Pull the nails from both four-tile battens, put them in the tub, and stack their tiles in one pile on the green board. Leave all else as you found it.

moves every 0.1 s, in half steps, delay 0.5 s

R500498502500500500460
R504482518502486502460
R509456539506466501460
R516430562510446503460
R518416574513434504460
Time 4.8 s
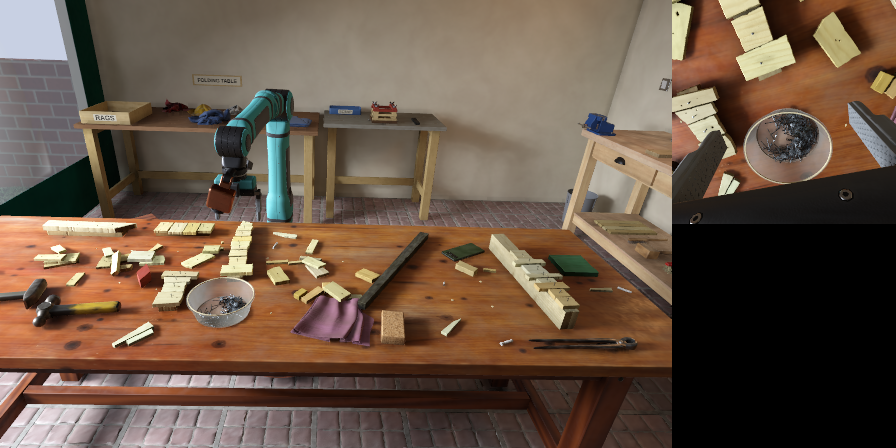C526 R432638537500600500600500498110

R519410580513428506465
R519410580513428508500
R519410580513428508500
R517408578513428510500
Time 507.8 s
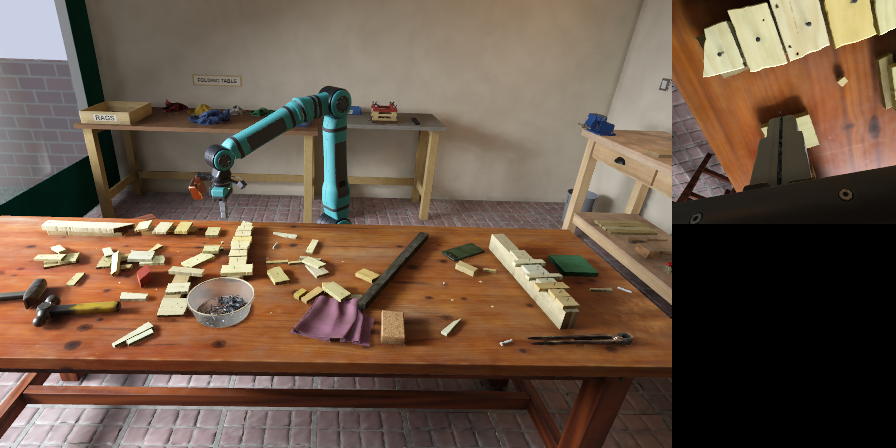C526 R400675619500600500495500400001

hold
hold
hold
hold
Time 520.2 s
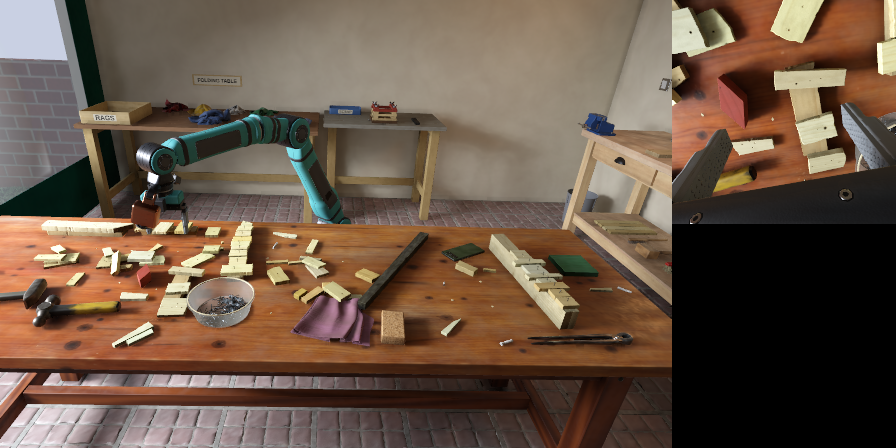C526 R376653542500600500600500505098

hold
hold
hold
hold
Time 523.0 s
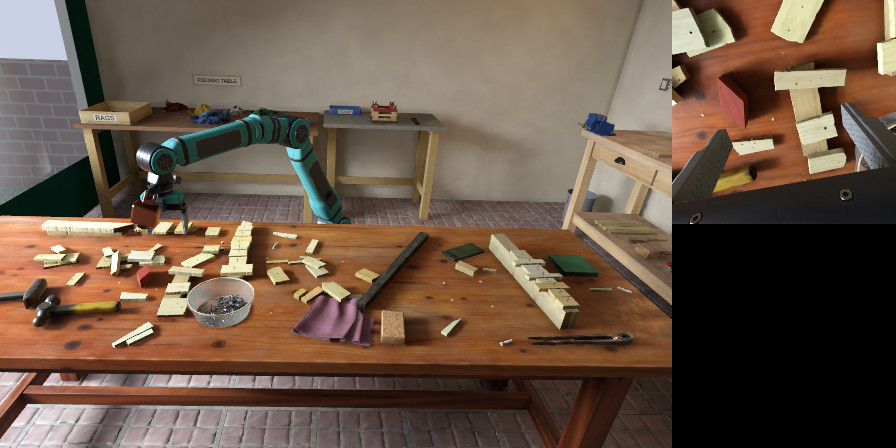C526 R376653542500600500600500505098

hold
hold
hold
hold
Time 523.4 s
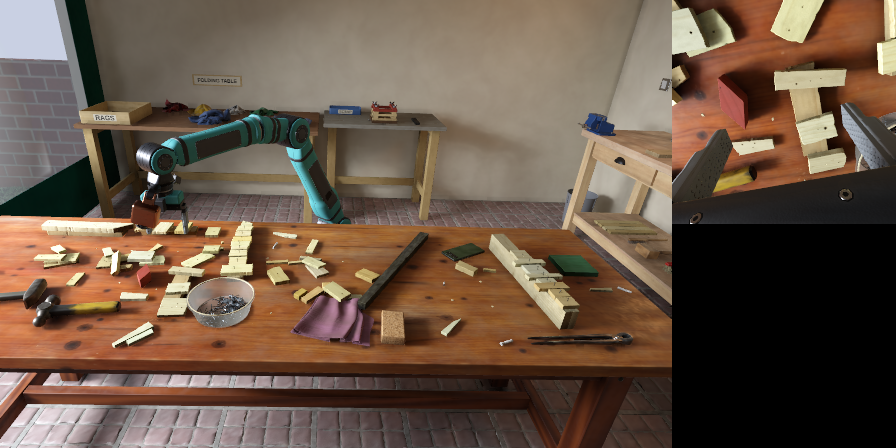C526 R376653542500600500600500505098

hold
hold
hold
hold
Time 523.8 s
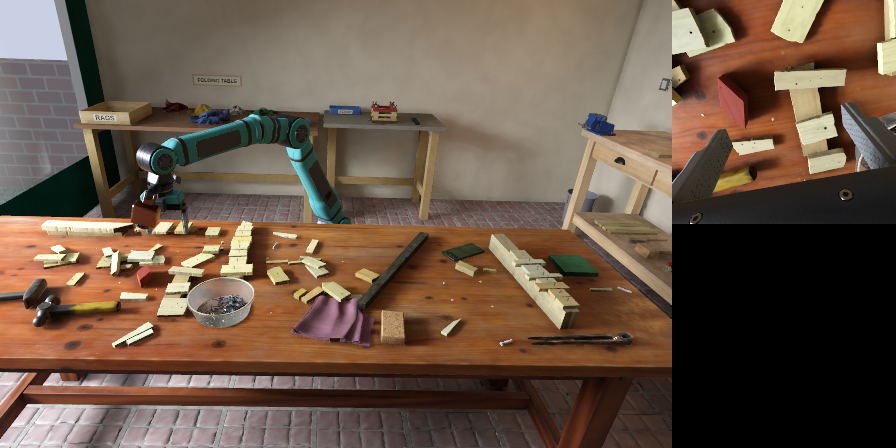C526 R376653542500600500600500505098

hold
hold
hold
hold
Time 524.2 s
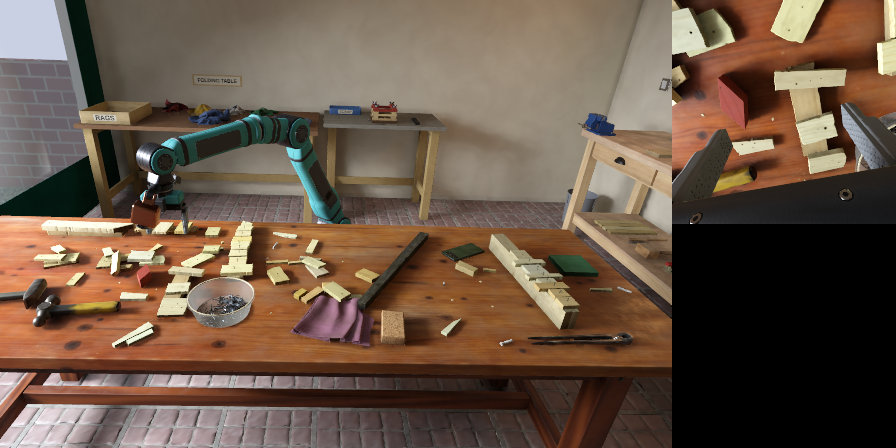C526 R376653542500600500600500505098

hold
R504498503 B500499500
R508498503 B500497500
R512496502 B500495500
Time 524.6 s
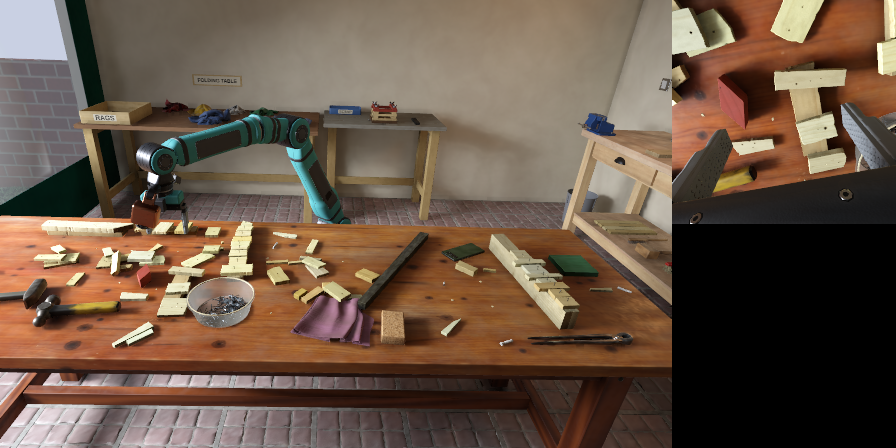C526 R376653542500600500600500505098

R514496502 B500494500
R518496502 B500493500
R522496501 B500492500
R524496501 B500491500
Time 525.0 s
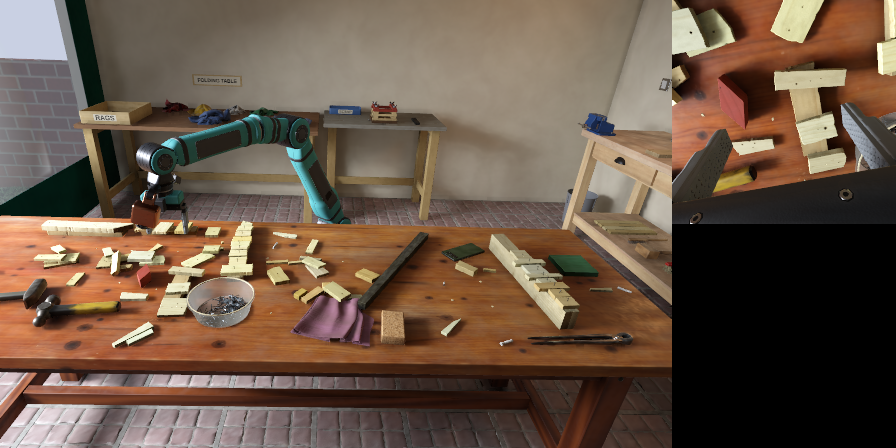C526 R376653542500600500600500505098

R526496500 B499490500
R530496500 B499489500
R533496502 B500488500
R536496499 B500487500
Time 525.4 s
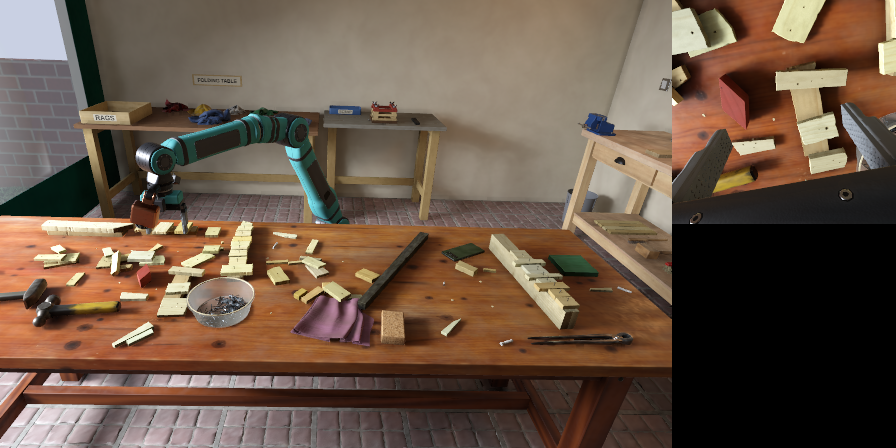C526 R375653542500600500600500505098

R538498499 B500486500
R540496501 B499485500
R540498501 B499484500
R542496500 B499483500
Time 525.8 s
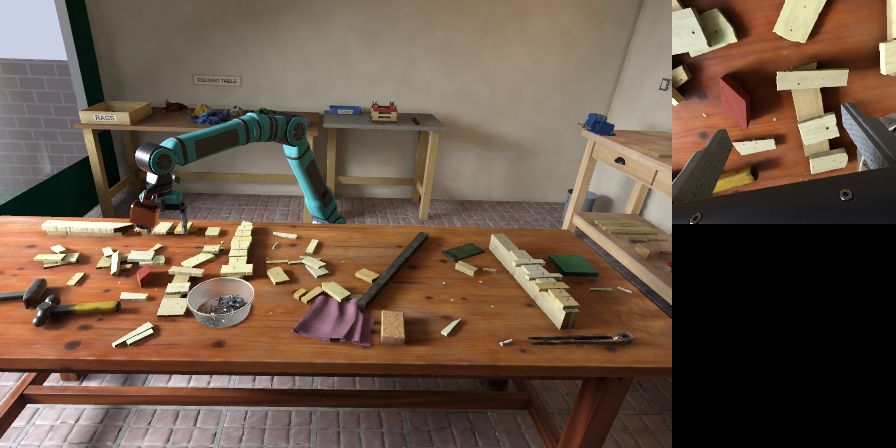C526 R375653542500600500600500505098

R544496500 B500483500
R546496500 B500483500
R548498500 B500483500
R546496500 B499482500
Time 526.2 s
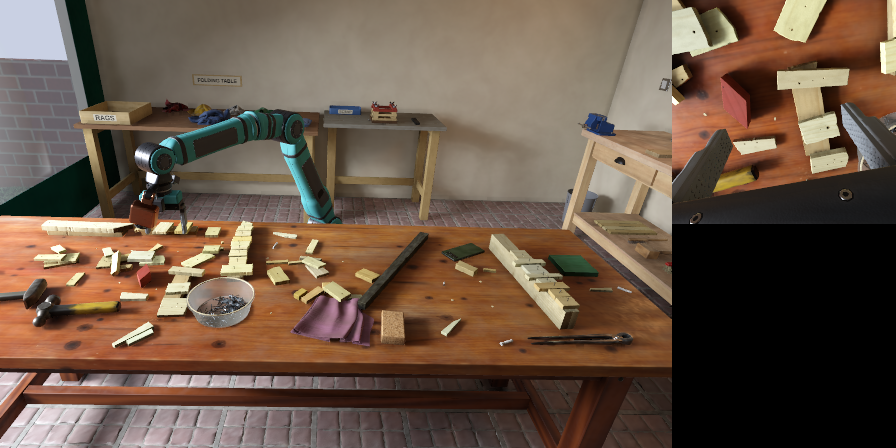C526 R375653542500600500600500505098

R546496500 B499482500
R549496502 B499482500
R550496499 B500483500
R548496500 B500483500
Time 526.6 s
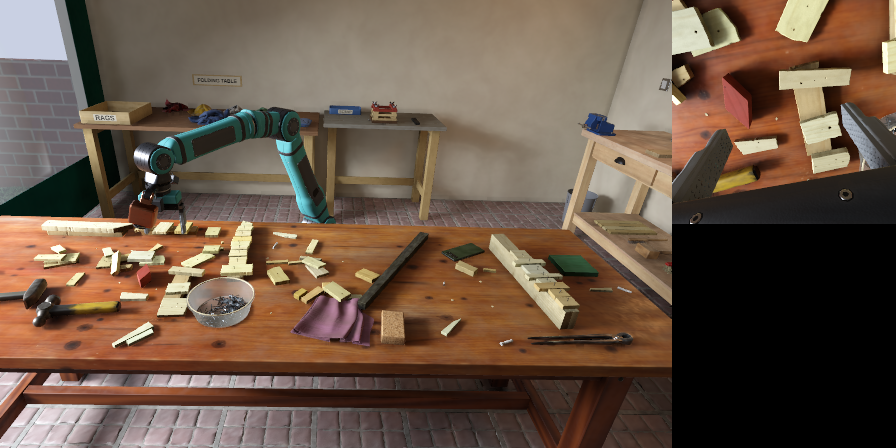C526 R374653542500600500600500505098

R546498500 B500483500
R544498500 B499483500
R544496500 B499483500
R544496500 B499484500
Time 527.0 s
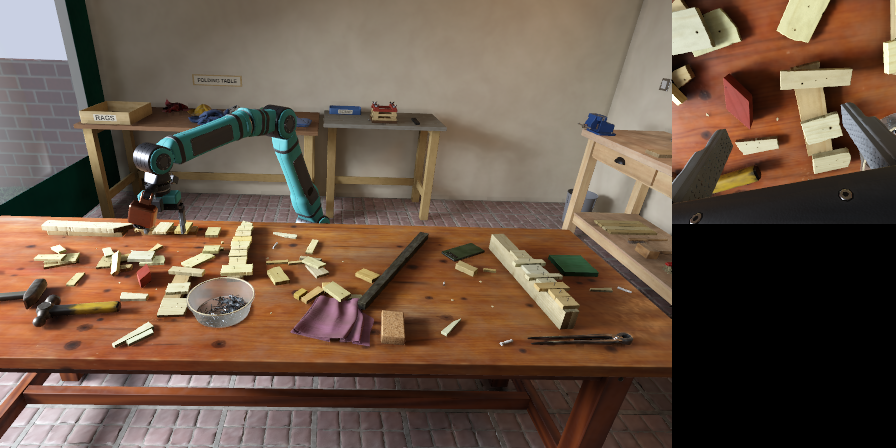C526 R374653542500600500600500505098

R542498500 B500485500
R540498501 B500485499
R538496501 B500486499
R536496501 B499487500
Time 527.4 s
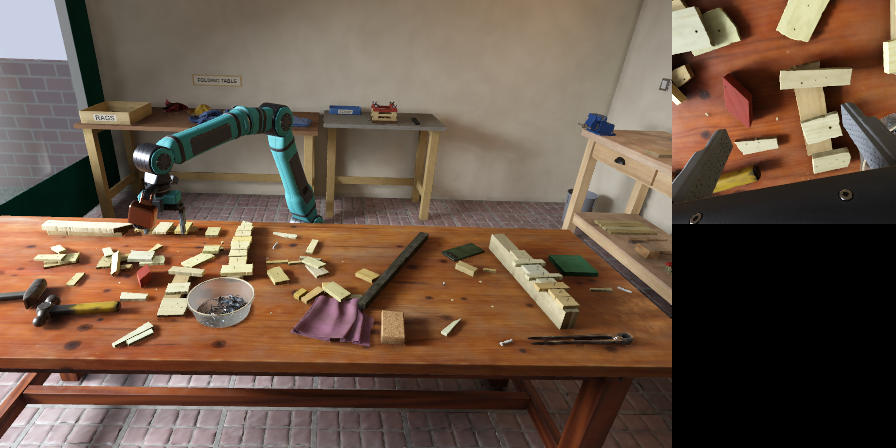C526 R374653542500600500600500505098

R534496501 B499488500
R533496502 B500489500
R528496500 B500490500
R526498499 B500492500
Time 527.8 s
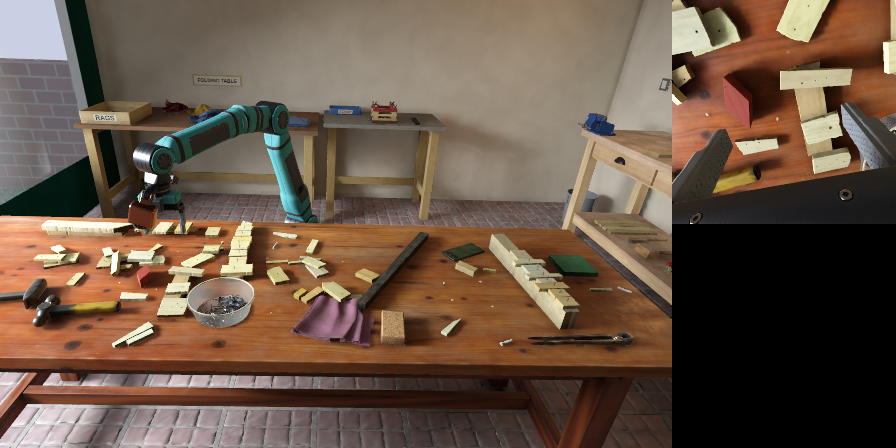C526 R374653542500600500600500505098

R522496501 B500493500
R518498502 B500494500
R514498502 B500495500
R512498502 B500496500
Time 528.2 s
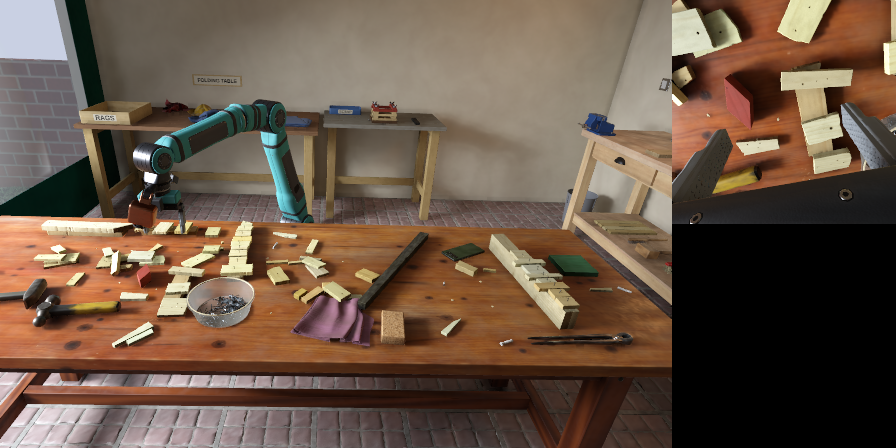C526 R373653542500600500600500505098

hold
R506496501
hold
hold
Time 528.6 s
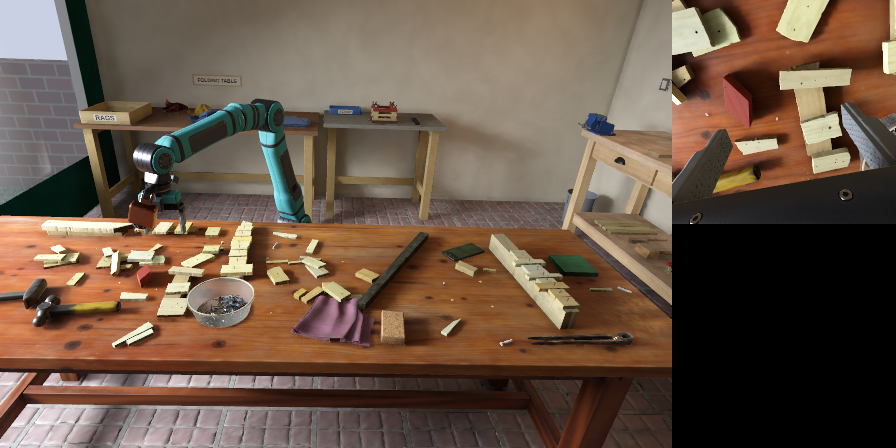C526 R374653542500600500600500505098

hold
hold
hold
hold
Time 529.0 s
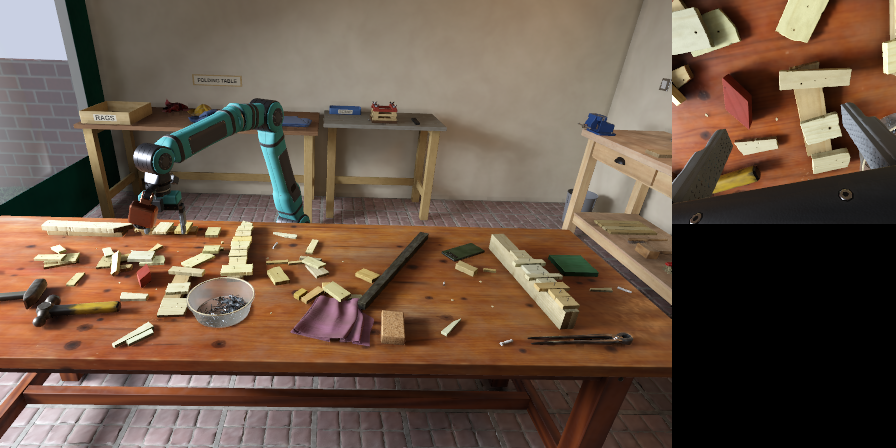C526 R374653542500600500600500505098

hold
hold
hold
hold
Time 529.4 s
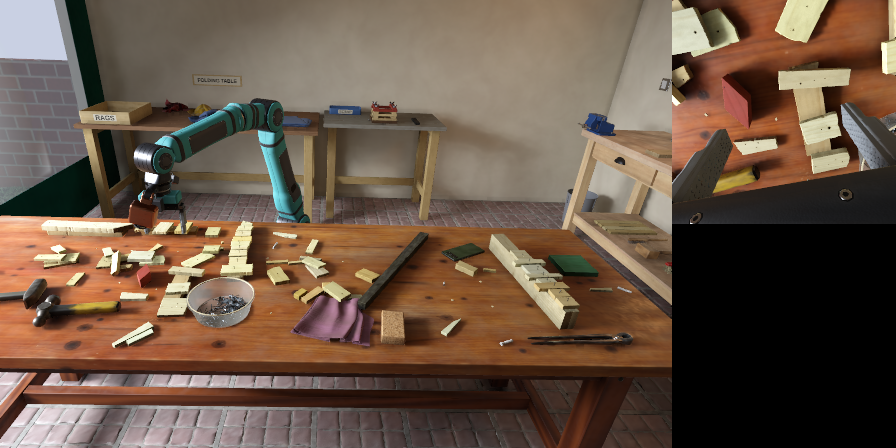C526 R374653542500600500600500505098

hold
hold
R508506481501522504496
R513516462501544508493
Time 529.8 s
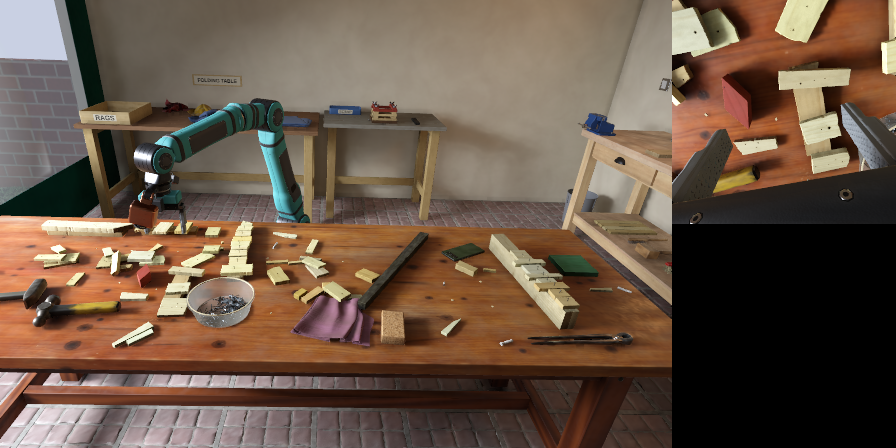C526 R374653542500600500600500505098

R517526443502562512500
R520530437502568512490
R520528437504570512500
R520528437504570512492
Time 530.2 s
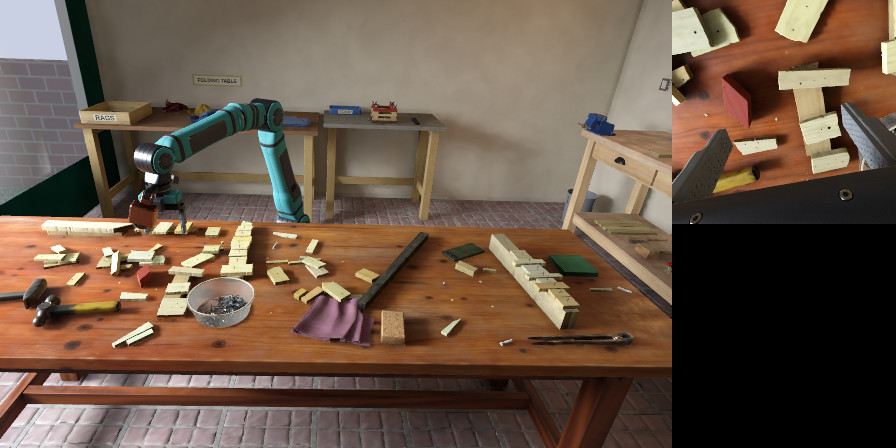C526 R374653542500600500600500505098

R520530437506572511500
R520528437506572511497
R522530437508572511500
R522528439510572511497
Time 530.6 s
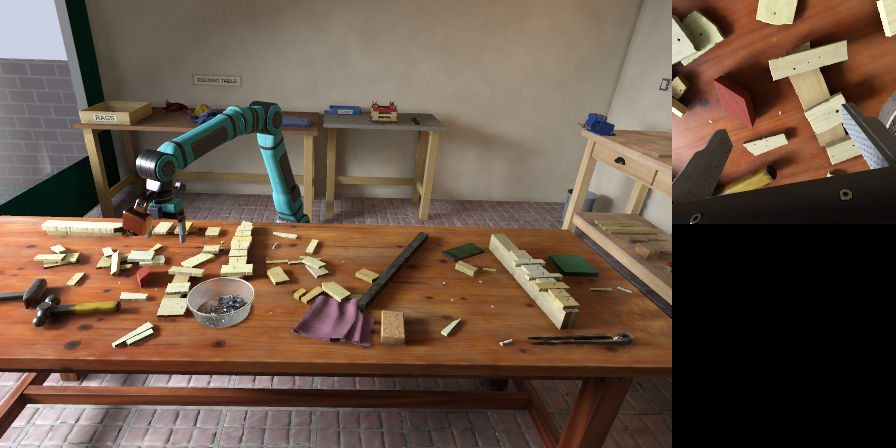C526 R376657535496600501598505478093

R524528436509572509500
R524530438509572509497
R524530438511572507500
R524530438511570507500
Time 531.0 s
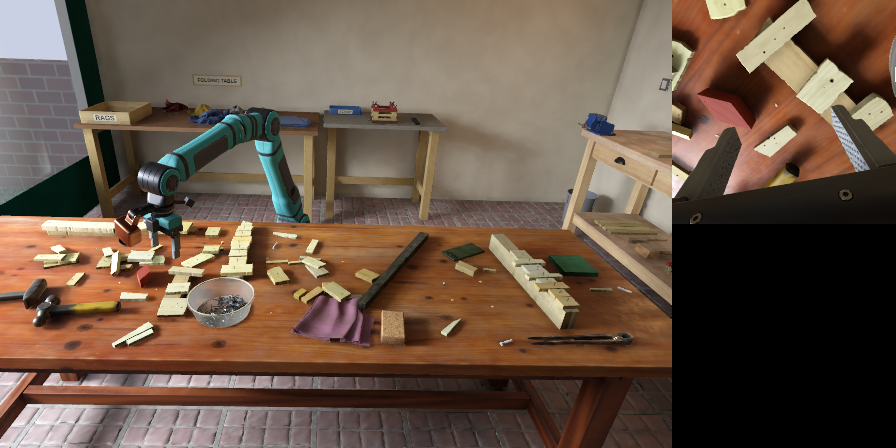C526 R379661525491599507582511444082

R523534434511564505500
R521536435510558503500
R517540435508544501500
R516540439506532501497
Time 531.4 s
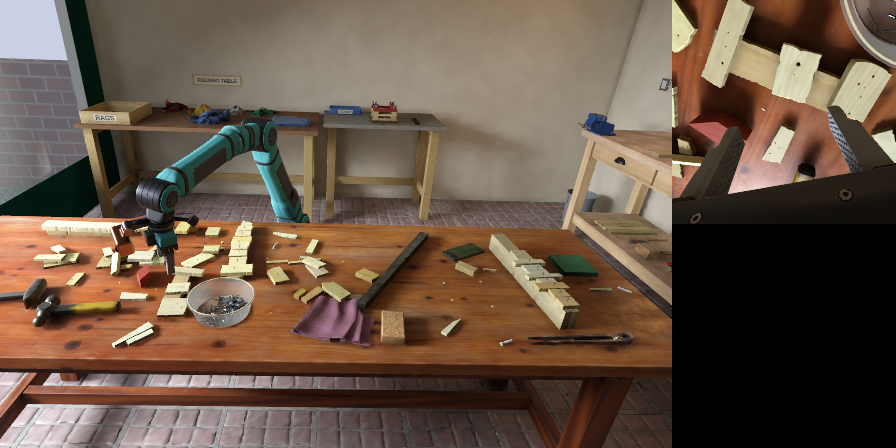C526 R382666515491598515554518418076

R511534450504518499497
R507526465
R505516479500502500500
R503506492
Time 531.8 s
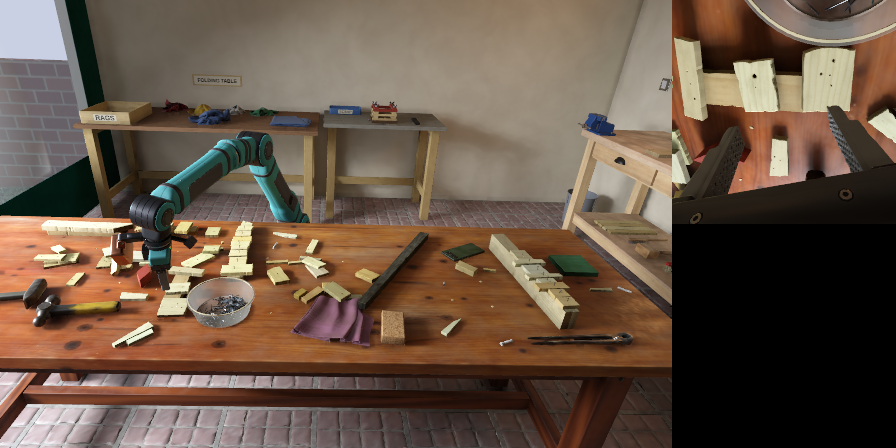C526 R386673503495597524518525405076

hold
hold
hold
hold
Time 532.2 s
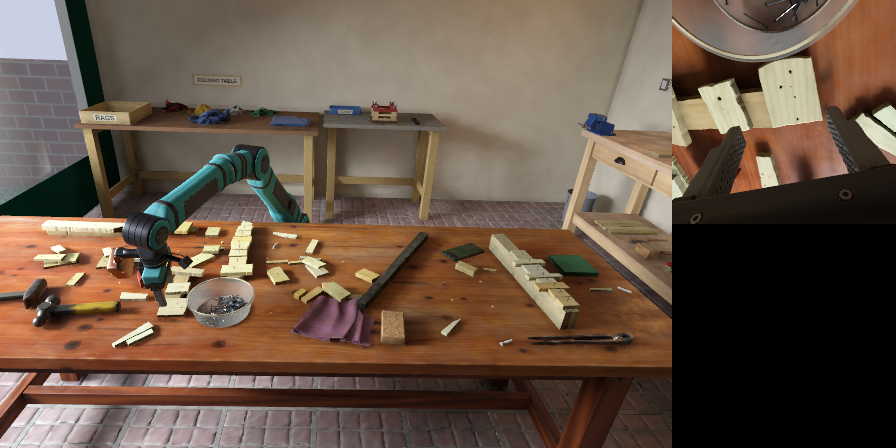C526 R387678496498596527507527404073

hold
hold
hold
hold
